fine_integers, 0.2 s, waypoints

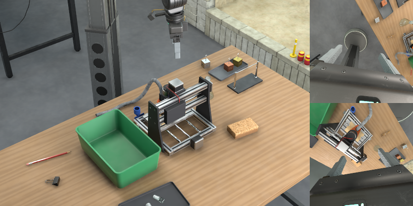R 358 -529 334, 5 -1 -100, -27 96 -3, 97. L 312 -53 392, 0 0 -100, 0 -100 0, 110. Base. Camera 638 -2088 1365, -18 75 -64, 98 22 -1
35845,-52906,33442,-4269,30645,-291,9700,31211,-5334,39232,-31415,-16,17,11000,0,0,0

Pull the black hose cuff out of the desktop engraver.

33409,-52656,31611,-8524,29328,-815,9100,31202,-5379,39232,-31411,-16,5,11000,-7,0,-2
